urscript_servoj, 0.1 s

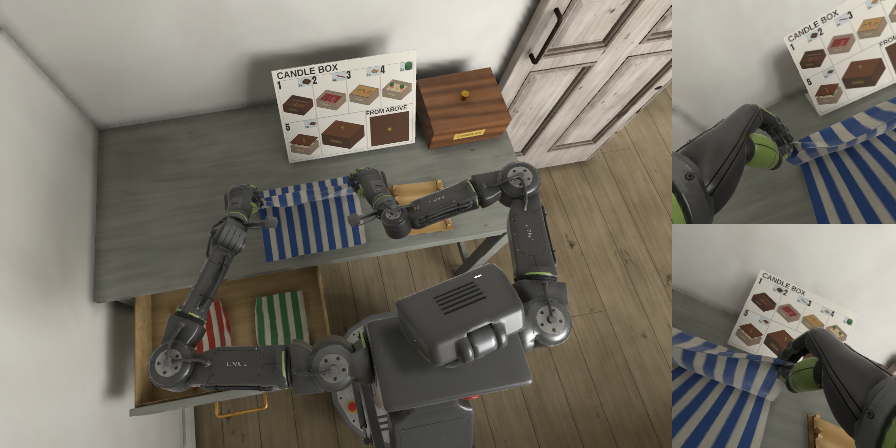R joints 92 14 -102 111 21 -80 117, 514 80 962, 43 29 -85, 90 -5 44, 0, tips 18 45 122, 24 56 126, 6 50 123, -10 43 56, -22 42 51. L joints 106 85 -112 114 61 -34 51, 512 358 966, 30 -23 -93, -95 -5 -30, 0, tips 17 -43 122, 23 -57 125, 6 -55 124, -10 -43 56, -22 -41 51. Torso joints 378. Base. Camera -18 210 2052, 36 -5 -93, -18 -98 -2
servoj([1.6005, 0.2415, -1.7879, 1.9367, 0.3591, -1.3912, 2.0385]) # right
rq_move(255) # right
set_thumb([0.018, 0.045, 0.122]) # right
set_index([0.024, 0.056, 0.126]) # right
set_middle([0.006, 0.050, 0.123]) # right
set_ring([-0.010, 0.043, 0.056]) # right
set_little([-0.022, 0.042, 0.051]) # right
servoj([1.8557, 1.4764, -1.9464, 1.9880, 1.0620, -0.5847, 0.8867]) # left
rq_move(255) # left
set_thumb([0.017, -0.043, 0.122]) # left
set_index([0.023, -0.057, 0.125]) # left
set_middle([0.006, -0.055, 0.124]) # left
set_ring([-0.010, -0.043, 0.056]) # left
set_little([-0.022, -0.041, 0.051]) # left
set_torso([0.378])
set_base([0.000, 0.000, 0.0000])

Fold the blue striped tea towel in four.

servoj([1.5645, 0.2318, -1.8058, 1.9770, 0.3169, -1.4408, 2.0689]) # right
set_thumb([0.018, 0.062, 0.114]) # right
set_index([0.021, 0.043, 0.120]) # right
set_middle([0.005, 0.044, 0.120]) # right
servoj([1.8432, 1.4974, -1.9499, 2.0171, 1.0873, -0.6334, 0.8591]) # left
set_thumb([0.018, -0.061, 0.114]) # left
set_index([0.021, -0.046, 0.120]) # left
set_middle([0.005, -0.047, 0.120]) # left
set_base([0.000, 0.000, 0.0001])
